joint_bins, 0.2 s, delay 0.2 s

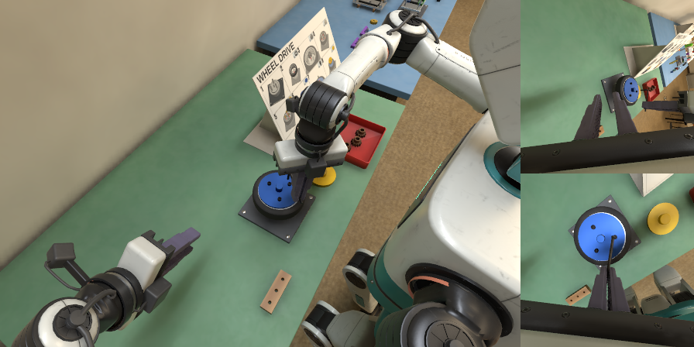R joints 99 3 -85 99 -81 91 131, 342 78 153, 1 5 -100, -55 -83 -5, 4. L joints 93 93 -83 106 -48 74 16, 410 328 212, 25 -69 -69, 0 -71 71, 23. Torso joints 334. Base. Camera 173 391 730, 39 -42 -82, -74 -68 0

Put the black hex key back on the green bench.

115 153 140 144 122 108 93 0 126 119 133 149 118 111 156 45 128 128 128 128
